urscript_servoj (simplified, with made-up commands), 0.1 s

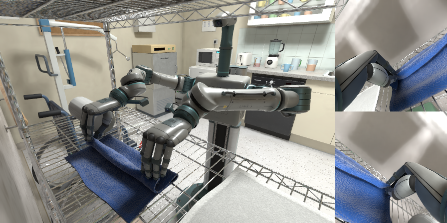R joints 113 34 75 78 35 63 -130, 762 -153 1019, 47 -6 -88, 88 -10 47, 0, tips 15 37 123, 22 53 121, 4 51 125, -13 47 119, -28 50 106. L joints 108 28 80 72 43 53 -138, 772 76 1018, 47 -6 -88, -87 10 -48, 0, tips 15 -39 123, 21 -53 121, 4 -52 124, -12 -48 120, -28 -50 106. Torso joints 671. Camera 1005 289 1284, -76 -52 -38, -56 83 -1
right: servoj([1.9737, 0.6003, 1.3034, 1.3608, 0.6141, 1.1001, -2.2739])
right: rq_move(255)
right: set_thumb([0.015, 0.037, 0.123])
right: set_index([0.022, 0.053, 0.121])
right: set_middle([0.004, 0.051, 0.125])
right: set_ring([-0.013, 0.047, 0.119])
right: set_little([-0.028, 0.050, 0.106])
left: servoj([1.8926, 0.4932, 1.4003, 1.2549, 0.7486, 0.9220, -2.4145])
left: rq_move(255)
left: set_thumb([0.015, -0.039, 0.123])
left: set_index([0.021, -0.053, 0.121])
left: set_middle([0.004, -0.052, 0.124])
left: set_ring([-0.012, -0.048, 0.120])
left: set_little([-0.028, -0.050, 0.106])
set_torso([0.671])

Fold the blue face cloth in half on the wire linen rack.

right: servoj([1.9405, 0.5739, 1.3024, 1.3043, 0.6102, 1.0558, -2.2589])
right: set_thumb([0.017, 0.056, 0.114])
right: set_index([0.021, 0.044, 0.117])
right: set_middle([0.005, 0.043, 0.120])
right: set_little([-0.027, 0.050, 0.106])
left: servoj([1.8666, 0.4639, 1.3981, 1.2018, 0.7468, 0.8860, -2.4081])
left: set_thumb([0.017, -0.058, 0.115])
left: set_index([0.021, -0.045, 0.118])
left: set_middle([0.005, -0.044, 0.121])
left: set_ring([-0.012, -0.048, 0.119])
